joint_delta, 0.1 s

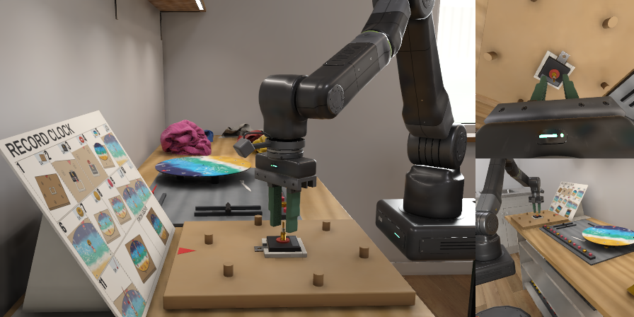R joints -46 45 70 0 65 10, 506 372 76, 0 0 -100, 59 -81 0, 31. Torso joints 413. Base. Camera 607 1142 344, -2 -98 -19, -100 3 0

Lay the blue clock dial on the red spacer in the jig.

R512458528493494514497 B500500500
